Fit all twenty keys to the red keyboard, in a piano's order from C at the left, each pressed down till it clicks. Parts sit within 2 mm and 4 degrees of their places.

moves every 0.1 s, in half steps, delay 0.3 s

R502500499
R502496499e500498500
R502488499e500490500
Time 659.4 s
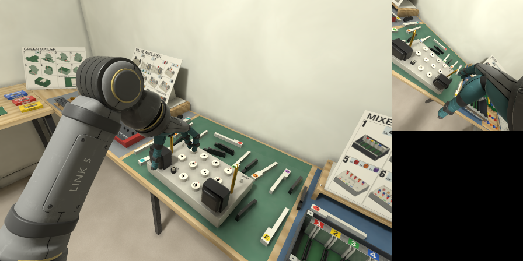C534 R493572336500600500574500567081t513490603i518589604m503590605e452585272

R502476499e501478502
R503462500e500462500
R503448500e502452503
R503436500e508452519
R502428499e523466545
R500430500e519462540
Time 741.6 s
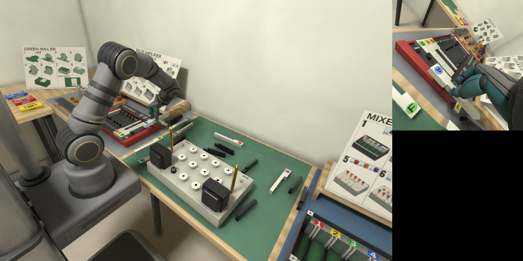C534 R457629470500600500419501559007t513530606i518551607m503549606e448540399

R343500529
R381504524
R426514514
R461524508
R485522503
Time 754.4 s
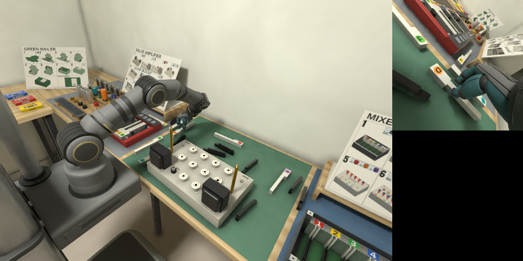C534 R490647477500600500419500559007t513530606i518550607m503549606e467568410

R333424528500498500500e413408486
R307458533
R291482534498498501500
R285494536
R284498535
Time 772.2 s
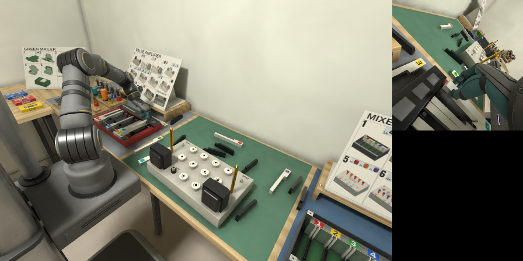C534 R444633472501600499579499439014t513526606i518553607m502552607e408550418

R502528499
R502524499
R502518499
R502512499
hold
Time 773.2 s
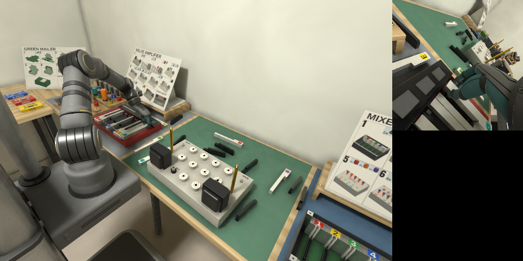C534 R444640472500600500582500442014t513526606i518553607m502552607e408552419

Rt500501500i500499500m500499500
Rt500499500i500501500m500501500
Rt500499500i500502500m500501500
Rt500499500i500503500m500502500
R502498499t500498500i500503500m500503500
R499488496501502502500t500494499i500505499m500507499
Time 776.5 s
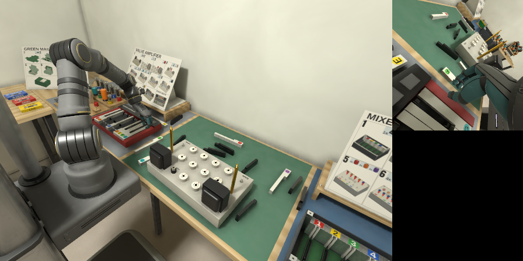C534 R446633461494600506576509436017t513525604i517554605m503555605e412541409

R699500451498504497500
R696500443498504497500
R693500436498506497500
R690500428498506497500
R685500421498506497500
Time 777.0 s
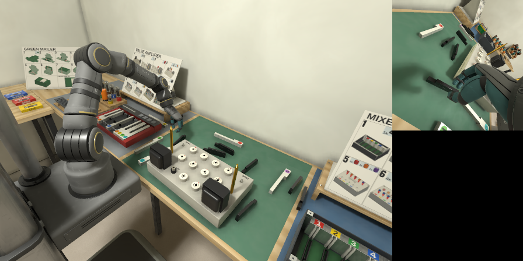C534 R488633454495600505573506432019t513523604i517555605m503555605e425545415

R682500414498506497500
R680500408498504497500
R677500400498504497500
R676500396498504497500
R668500394498506497500
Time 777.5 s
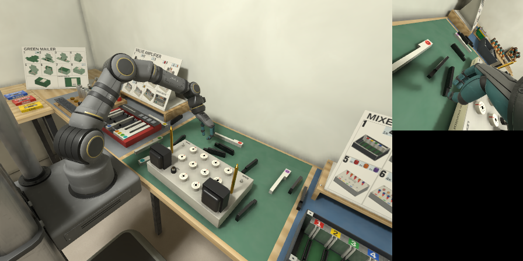C534 R524633441497600502571504429019t513523604i517555605m503555605e444553417

R657500397499506496500
R629502412499504496500
R597506433
R561516458
R533526477
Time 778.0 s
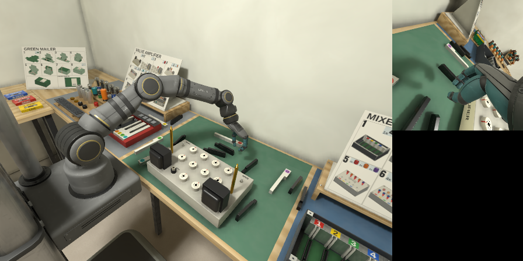C534 R557633421498600500568501427019t513523604i517555605m503555605e466567410

R513524491
hold
R501506502
R500502500500502500500
hold
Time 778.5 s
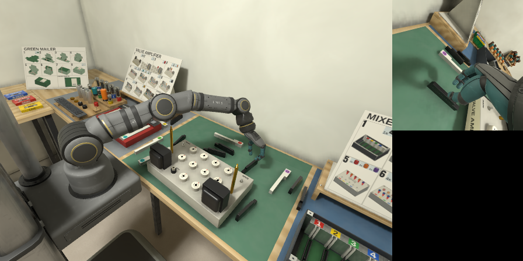C534 R570635412500600500568501426019t513523604i517555605m503555605e477579403

R500500500
hold
hold
hold
hold
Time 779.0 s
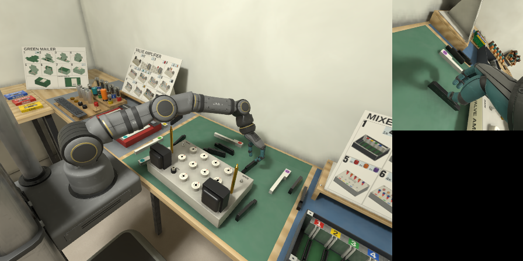C534 R570637412500600500567500426019t513523604i517555605m503555605e477580403

hold
hold
R498500501
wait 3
R500516500500498500500
R500532500
R499544498
R500546500
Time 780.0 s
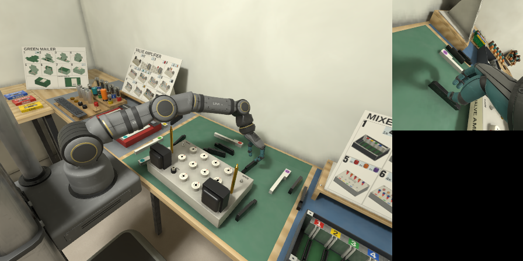C534 R570637412500600500567500426019t513523604i517555605m503555605e477580403

R500536500
R500526500
R500516500
hold
hold
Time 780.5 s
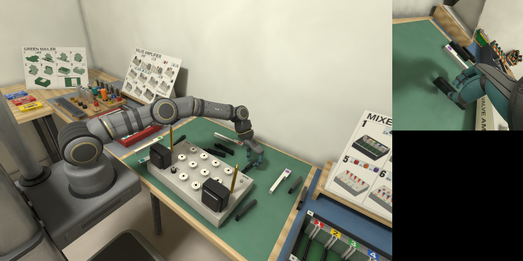C534 R570644412500600500568500426019t513523604i517555605m503555605e477583403

hold
hold
Rt501512499i501492499m500493501
hold
Rt501512499i500491499m500493500
Rt501512498i499491498m500495499
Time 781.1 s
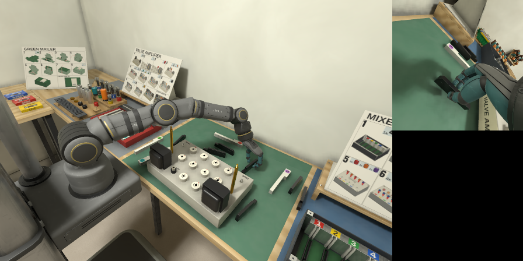C534 R570646412500600500568500426018t513524604i517554605m503555605e477584403

Rt501515496i499489496m501492497
Rt502519494i499490496
Rt502522491
Rt502523490
Rt501524489
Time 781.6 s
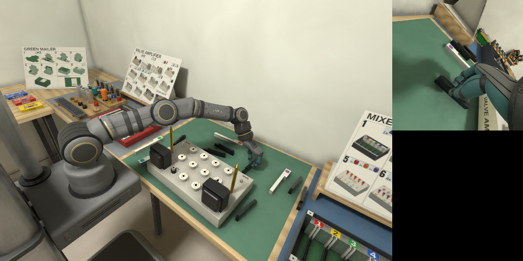C534 R570646412500600500568500426005t513531605i518548605m503549606e477584403

hold
hold
R500486500
R497464500500498500500
R486414505500490500500
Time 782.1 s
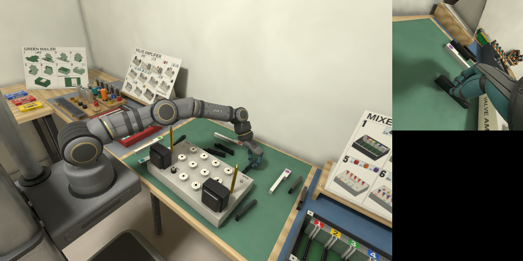C534 R570646413500600500568500426005t513533605i518550605m504551607e477584403

R469370512500478500500
R439352524500458500500
R407358535500438500500
R375388545500416500500
R343428556500394500500
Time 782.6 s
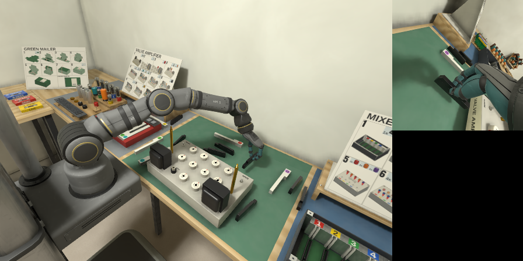C534 R567633414500600500572500431005t513533605i518550605m504551607e475575405

R320464565500378503500
R303488572500368503500
R300498575500366503500
R302502573501366502500
R311500569500370500500
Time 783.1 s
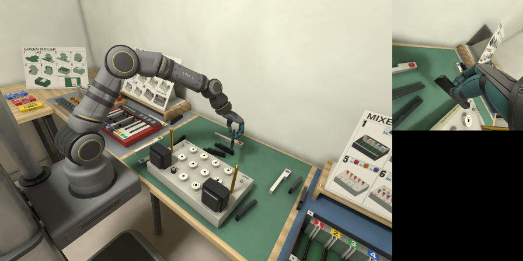C534 R542615423500600500599500484005t513533604i518550605m504551607e450542400

R320498565500376500500
R329498564500380500500
R324498567501378502500
R318500572502372503500
R311498576502366503500
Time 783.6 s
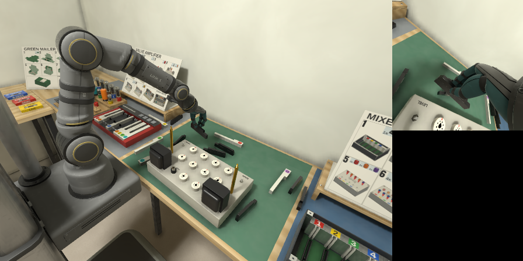C534 R505616437500600500576500565005t513533604i518550605m504551607e434529379

R305498578502362503500
R303498579501362504500
R304498577501364504500
R315502571501372504500
R332510564499384506500
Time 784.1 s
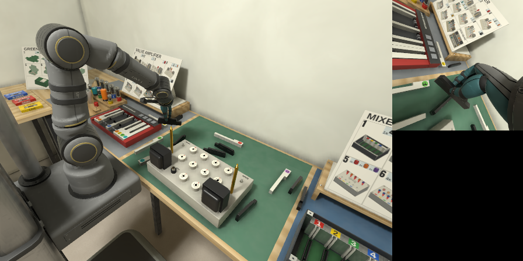C534 R470616450501600498502502600005t513533604i518550605m504551607e428527375

R370542549499408506500
R410574535499436506500
R450586519501464504500
R477576509
R492550503501494502500
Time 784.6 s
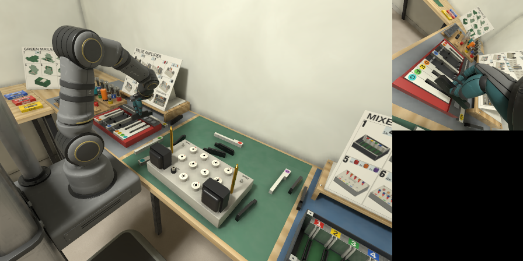C534 R438619463501600498432502573005t513533604i518550605m504551607e432529384

hold
hold
hold
hold
hold
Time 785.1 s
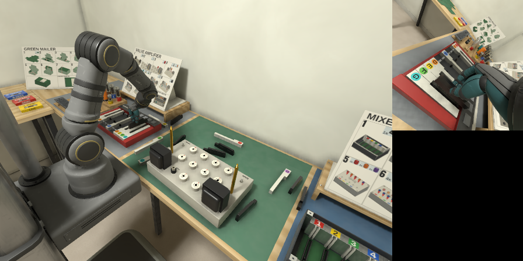C534 R434630464500600498424501565005t513533604i518550605m504551607e439533393

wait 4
R502508499507500503500
R502516499511500505500
R500524497512500506500
R500528497509500506500
R502530499
R502530499
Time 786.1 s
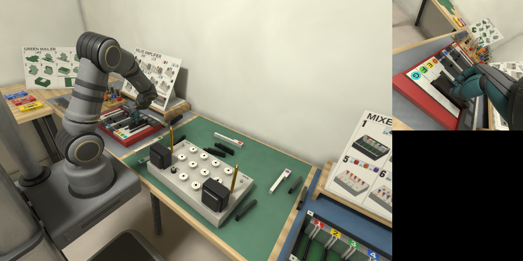C534 R434632464499600501424499565005t513533604i518550605m504551607e440534393

R502526499
R502522499
R502516499
R500510500
hold
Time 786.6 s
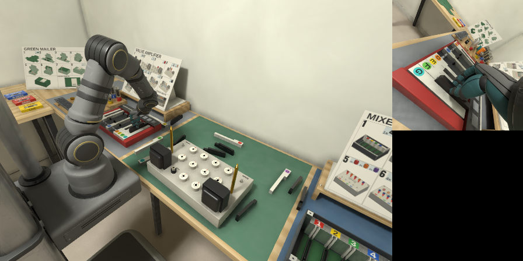C534 R434637464497600505424494565005t513533604i518550605m504551607e444536395

hold
hold
R502500499
hold
hold
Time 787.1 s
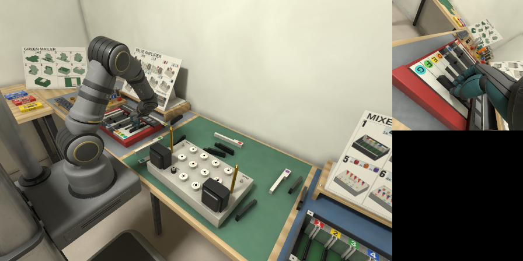C534 R434639464497600505424494565005t513533604i518550606m504551607e445537396

hold
hold
Rt499503499i500494498m500496498
Rt501500500i500499500m500499500
Rt500499500i500501500m500501500
Rt500500499i500502500m500502500
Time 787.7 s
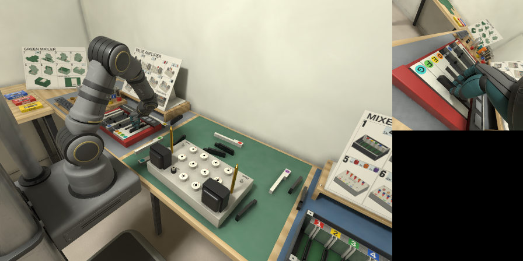C534 R434639464497600505424494565005t513533604i518551606m504551607e445537396

Rt500499500i500503500m500503500
Rt500498500i500503500m500503500
Rt500493500i500505500m500504499
Rt500494500i500502500m500502499
Ri500499500m500500499
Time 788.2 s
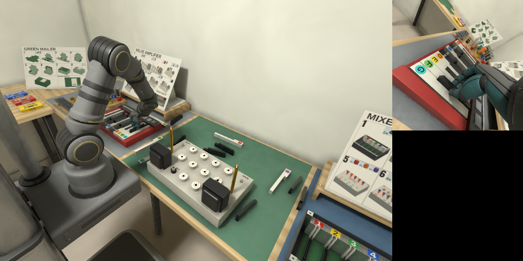C534 R434639464497600505424494565011t513530605i518553606m504554607e445537396

Rm500499499
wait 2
R501492502499500498500
R503480500497500495500
R508474501491498491500
R518478502484498484500
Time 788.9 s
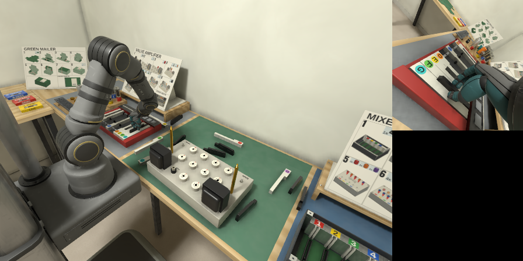C534 R434639464497600505424494565018t513524605i518554606m504555605e445537396

R525488504483498483500
R525500504484498484500
R520510503489498488500
R511516502
R506516501
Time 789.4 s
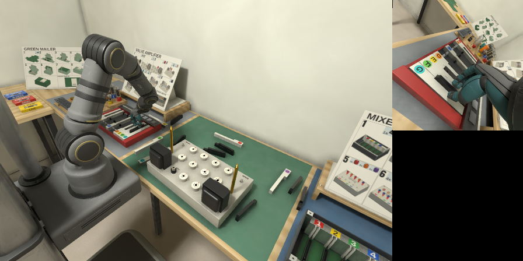C534 R436636464503600498423503564018t513524605i518554606m504555605e441535395

hold
Ri499502500
hold
hold
Ri500503501m500500501
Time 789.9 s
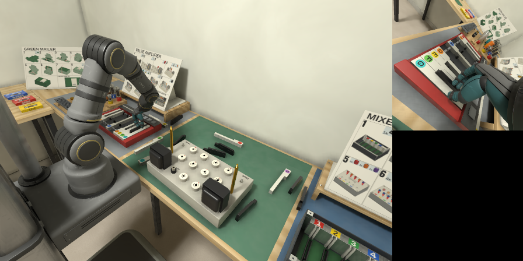C534 R438637465508600494423510563017t513524605i518553605m504555605e441536397

hold
R504506499t500498500i500505501m499502501
R502498499i500506501
R502488499500500500500m499503501
R503474500500502500500i500506501
R522468499501510502500i500503501m500501500
R555474498501522502500i500499500
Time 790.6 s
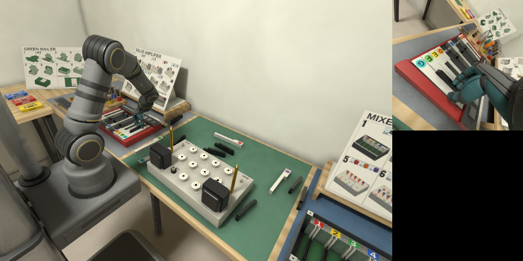C534 R438637465508600494423510563020t513523605i518555605m503555605e441536397

R601484494501538502500i500497500
R649494492502556503500m501499500
R686498488504570502500
R709498486504578502500
R719500483504582502500
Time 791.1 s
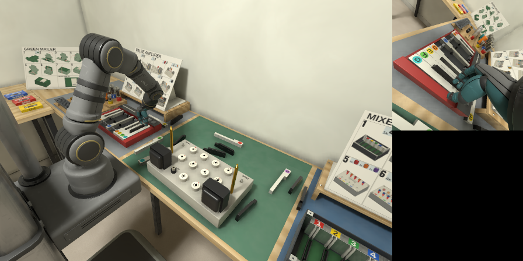C534 R446633465506600494431509572022t513522605i518557606m503557606e441535395

R722500483506584501500
R724500482506584501500
R725500484507586500500
R725500484506586498500
R725500484506586498500
